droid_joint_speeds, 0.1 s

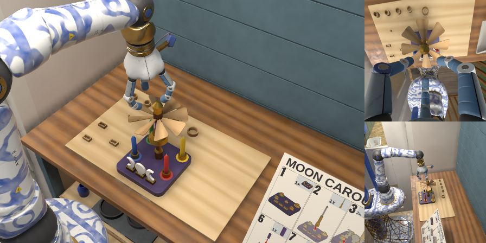R joints -82 4 -84 101 4 72 124, 450 12 300, 11 -1 -99, -59 -81 -6, 56, tips 0 -36 147, 31 17 146, -31 18 146. Torso joints 532. Camera -69 -437 921, 58 39 -72, 58 -81 3

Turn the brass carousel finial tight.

[0.80, -1.06, 1.66, 0.39, -1.12, -0.04, 1.12, 0.61, 0.000, 0.000, 0.000, 0.000, 0.000, 0.000, 0.000, 0.000, 0.000, -0.003]
